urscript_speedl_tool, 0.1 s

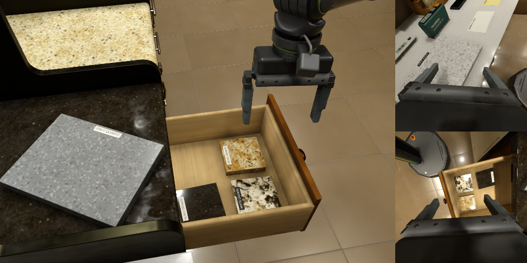R 139 410 398, 0 99 -15, -100 -1 -3, 110. L 20 462 -328, -60 62 50, 78 30 56, 110. Camera 683, -1 75 66, 100 2 0

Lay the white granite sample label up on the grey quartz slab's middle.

speedl(in_tool([-0.009, 0.008, 0.050, -0.05, 0.10, 0.72]), a=5) # right
rq_move(0) # right
speedl(in_tool([0.000, 0.000, 0.000, 0.00, 0.00, 0.00]), a=5) # left
rq_move(0) # left
